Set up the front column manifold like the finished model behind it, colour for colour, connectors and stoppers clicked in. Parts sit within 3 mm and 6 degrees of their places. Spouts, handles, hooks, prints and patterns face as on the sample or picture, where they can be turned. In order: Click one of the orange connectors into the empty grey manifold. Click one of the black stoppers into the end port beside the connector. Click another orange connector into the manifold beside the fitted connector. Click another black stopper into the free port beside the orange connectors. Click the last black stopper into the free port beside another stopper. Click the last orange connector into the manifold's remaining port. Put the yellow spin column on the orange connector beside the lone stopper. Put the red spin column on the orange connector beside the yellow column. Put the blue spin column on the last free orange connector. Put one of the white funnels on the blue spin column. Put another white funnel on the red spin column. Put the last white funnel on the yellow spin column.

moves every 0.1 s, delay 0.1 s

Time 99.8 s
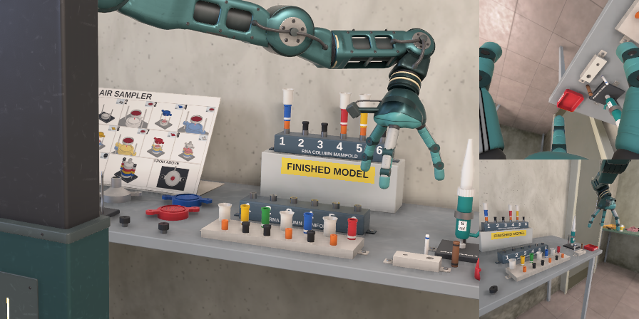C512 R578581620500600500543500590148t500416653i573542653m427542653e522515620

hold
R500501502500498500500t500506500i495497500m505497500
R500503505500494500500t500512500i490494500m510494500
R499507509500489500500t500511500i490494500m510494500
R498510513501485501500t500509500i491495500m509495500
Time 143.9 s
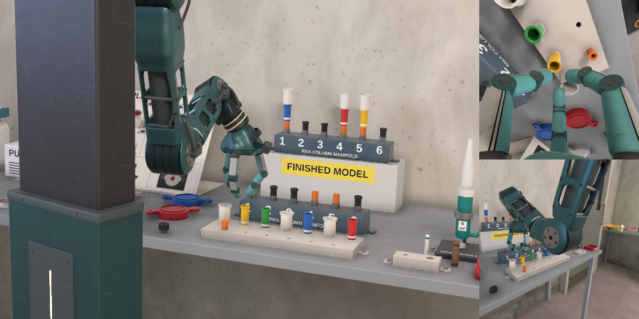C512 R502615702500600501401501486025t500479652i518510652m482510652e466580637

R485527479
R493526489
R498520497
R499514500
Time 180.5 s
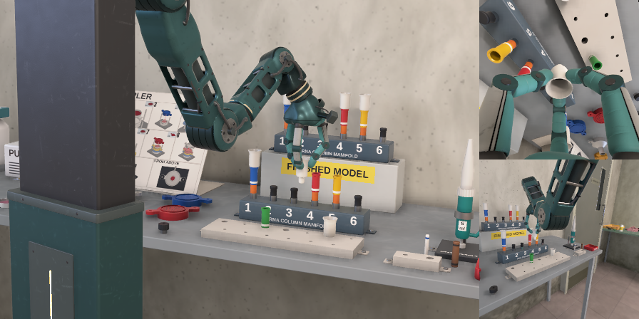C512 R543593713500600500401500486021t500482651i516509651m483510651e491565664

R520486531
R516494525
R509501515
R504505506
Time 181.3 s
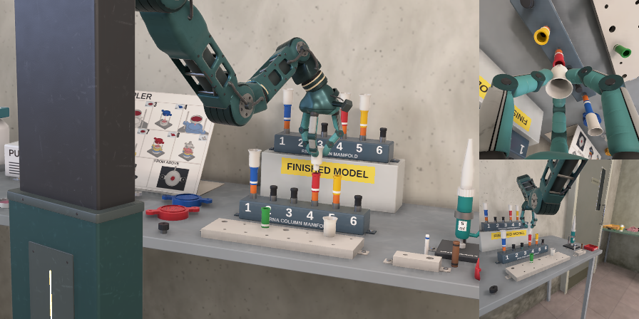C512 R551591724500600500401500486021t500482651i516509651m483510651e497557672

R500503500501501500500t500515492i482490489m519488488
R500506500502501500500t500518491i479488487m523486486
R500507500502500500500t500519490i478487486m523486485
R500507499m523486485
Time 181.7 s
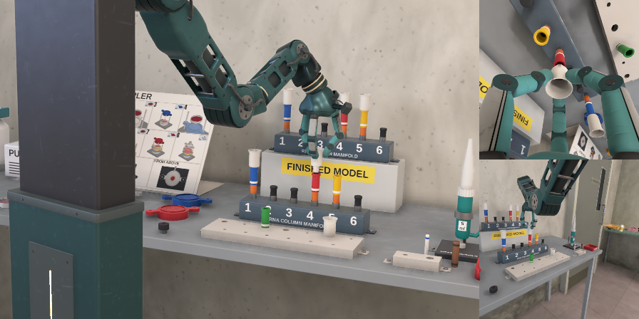C512 R551593725500600502401500487020t500482651i515509651m483510651e497558671

R500507499m523486485
R500507499
R499508499
R499508500
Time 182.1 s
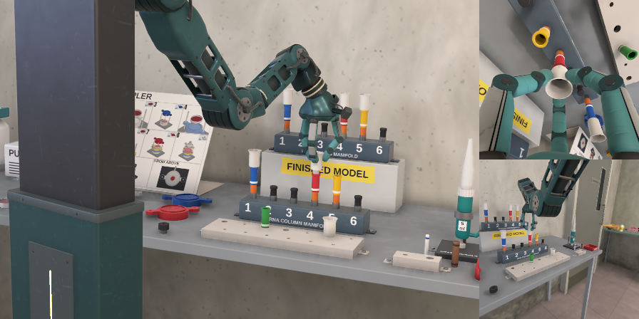C512 R551595724500600502401501486020t500482651i515509651m483510651e496559670

R500508500
R500508500m523485485
R499508499
R499508499m523485485
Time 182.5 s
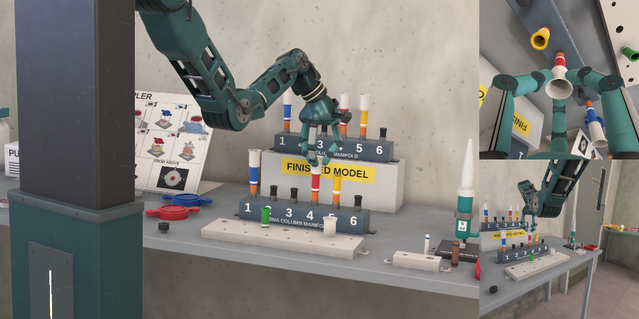C512 R551597724500600503401501486020t500482651i515509650m483510651e496559670

R499509499i479488487m523485485
R499510499m523485485
R499511499m523485484
Rm523485485
Rm523485485
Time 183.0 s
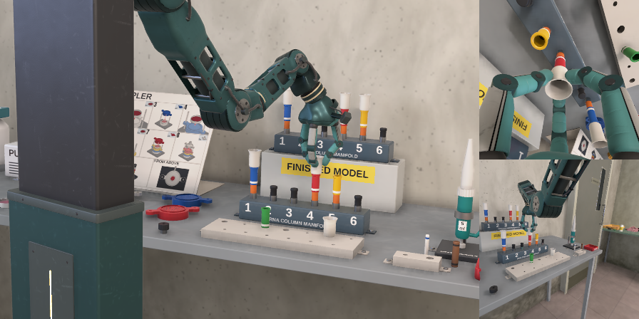C512 R551597724501600503401502487020t500482651i515509650m483510651e496559670

Rm523485485
R499510499t500514493i484491491m518488490
R499508499t500505498i494497498m506496497
R499505500t500499500i500500501m500500501
R500503500t500499500i501500500m499500500
R500501500t500498500i501501500m499501500
R500499500i502501499m499501499
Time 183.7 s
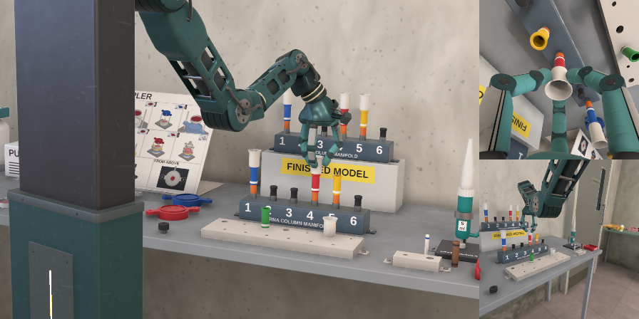C512 R551597724500600502401500487025t500480652i517510651m481511651e496559670

Rt500494500i505503500m495503500
Rt500488501i510506501m490506501
R500499500m492505501
R500498501i507504502
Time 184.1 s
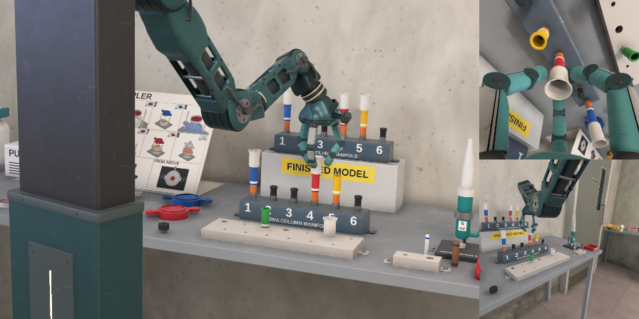C512 R551597724500600502401500486044t500469652i525515651m473515652e496559670

R500495501
R500489500t500499500
R500483497
R502481488
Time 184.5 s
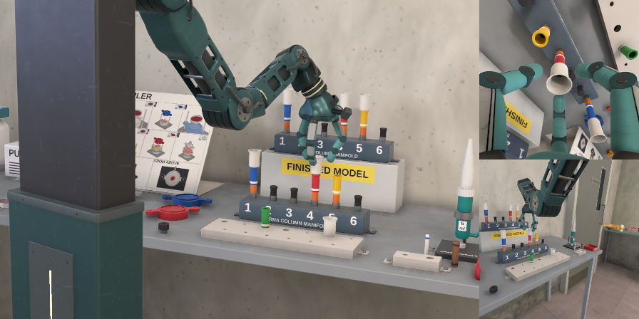C512 R551593724500600502401500486049t500467652i528516653m472516652e497558671

R504484477t500503500i497498500m502499501
R505497464t500503499i496498498m503499499
R506510456t500510497i487493495m512493496
R507520454499500500500t500502499i497498499m503498499
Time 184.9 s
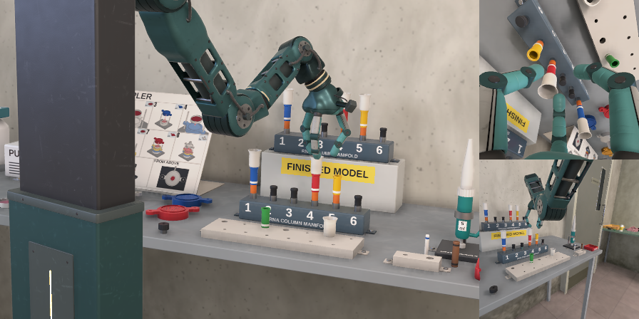C512 R552590713500600502401500487043t500470652i525514652m474515652e497561666

R507526456t500507498i492495497m509495497
R506531460t500497502i505503503m495503503
R505536464499500500500m495503502
R504541472
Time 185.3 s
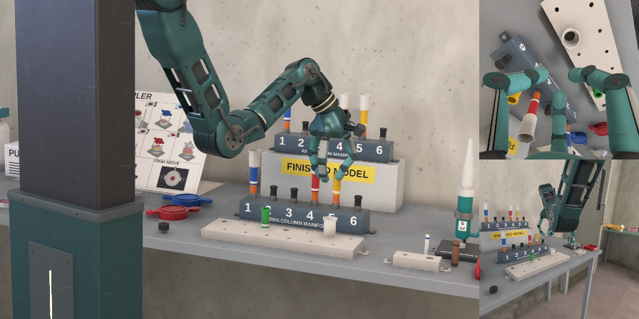C512 R555602694500600502401500486034t500474651i521512651m478512651e493570653

R503543479499500500500
R502539488
R501532495
R500522499
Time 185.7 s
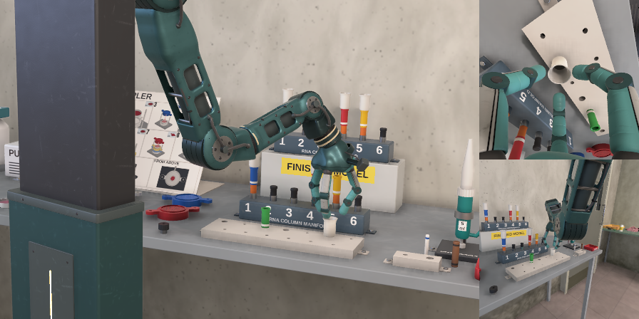C512 R556620686500600500401500486041t500471652i525514653m475515652e487575644

R500514500
R500506500
hold
R500500500
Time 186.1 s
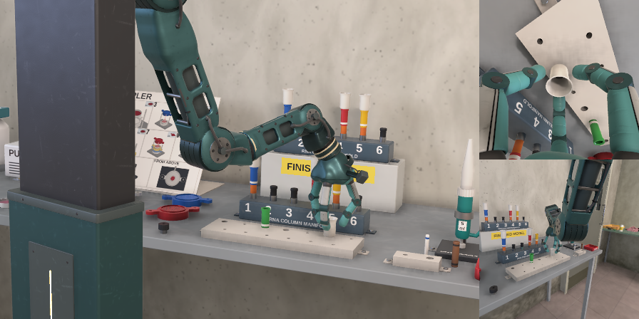C512 R556624686500600500401500486041t500471652i525514653m475515652e487575643

hold
Rt500503500i497498500m502499500
Rt500508500i495497500m507496500
R500500500499500500500t500510500m510494500
Rt500505500i495497500m504498500
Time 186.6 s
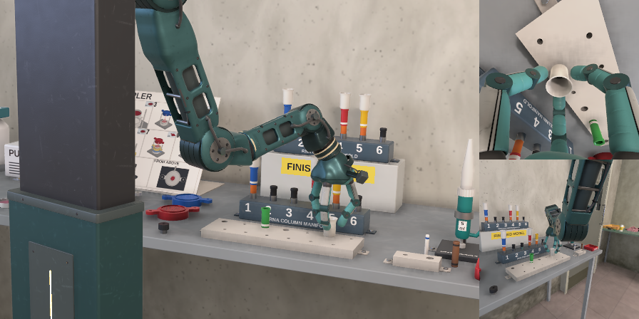C512 R556624686500600500401500486033t500477653i521512653m478513652e487575643

Rt500504500i495497500m504498500
Rt500504499i495497498m504498498
R500499500t500508496i491495495m510494495
R500492500t500508496i490494494m510494495
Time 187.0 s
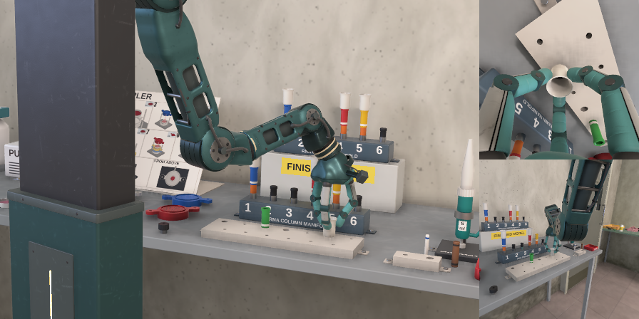C512 R556624686500600500401500486023t500481653i517510653m482510652e487575644

R500482501m510494495
R500468504t500509496i489494494m512493494
R501458509i488493494m513492493
R504455518t500511495i487493493m514492492
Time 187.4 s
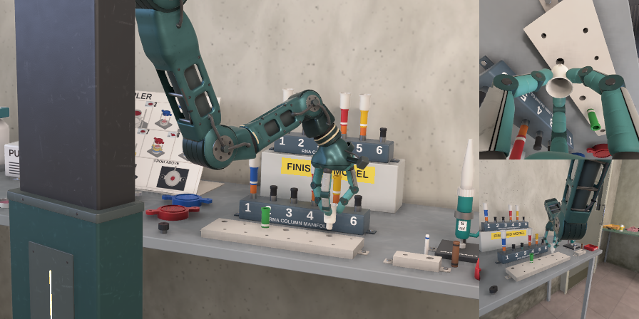C512 R556611688500600500401500486022t500482652i517510651m483510652e489573646

R506458527i486492493m515491492
R507463535t500512494i485492492m516491491
R508469540t500513494
R509474542i484491492m517490491
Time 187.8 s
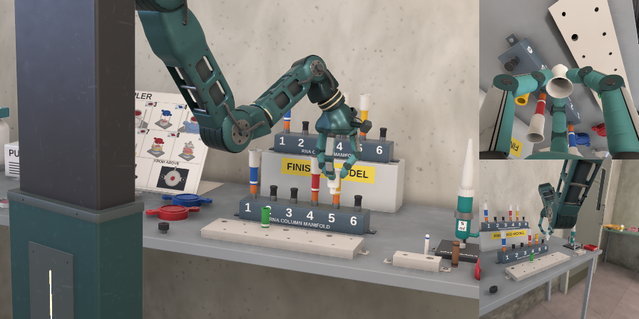C512 R559595702500600500401500486021t500482652i516510651m483510651e498565659

R509479541i484491491
R507486536
R505494529
R503502517
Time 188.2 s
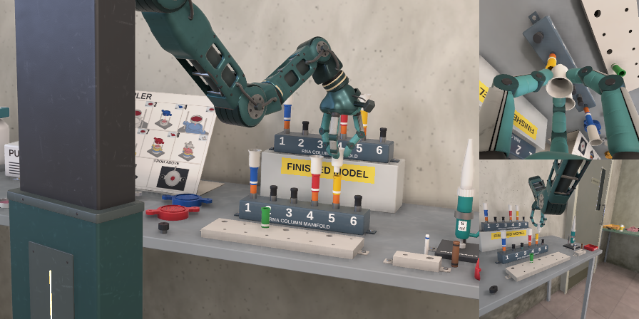C512 R563589718500600499401500486021t500482652i516509651m483510651e504554670

R502506507
R501505502
R500502500
hold
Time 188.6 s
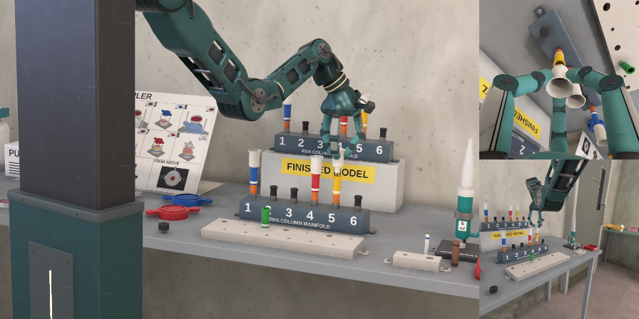C512 R563591720500600500401500486021t500482652i516509651m483510651e504554671

hold
R500502500502500500500t500516492i481489489m520488488
R500505500503500499500t500519490i478487486m524486485
R500507499i477487485m524486484
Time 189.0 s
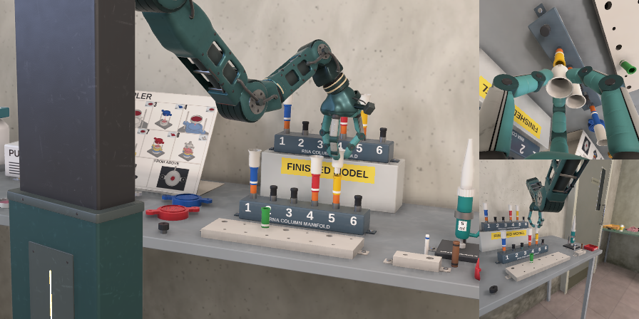C512 R563592720500600501401500486021t500482652i516509651m483510651e504554670

R501506499
R500507499
R500508500
R499508499
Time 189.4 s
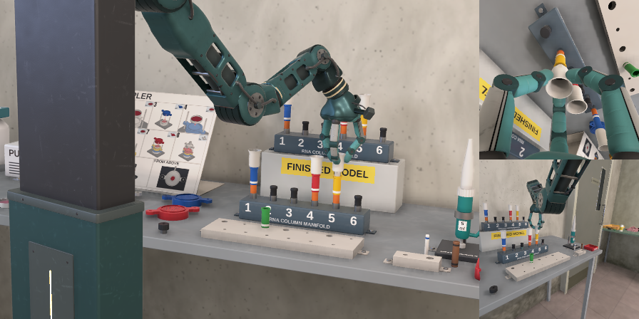C512 R563594720501600502401502486020t500483651i516509651m483510651e503556669

R499509499
R499509500
R499509500
R499509499
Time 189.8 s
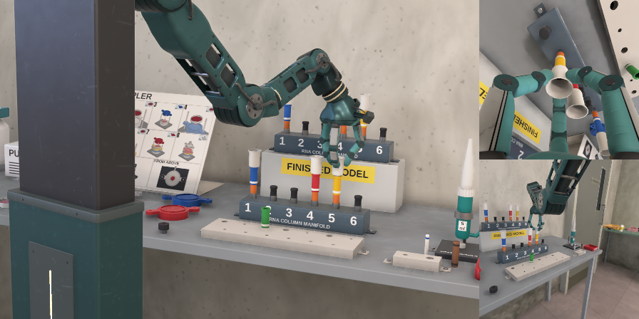C512 R563596719501600503401502486020t500483651i516509651m483510651e502556669

R499508499
R499510499t500519490i478488487m524486485
R499511499
hold
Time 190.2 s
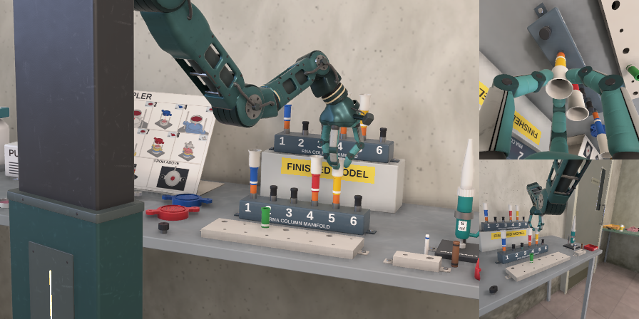C512 R563597719502600503401503486020t500483651i516509651m483510651e502557668

hold
R499508499t500510495i488494494m513492493
R499505500t500499500i499500500m501500500
R500503500i501500500m499500500
R500501500t500499500i501501500m499501500
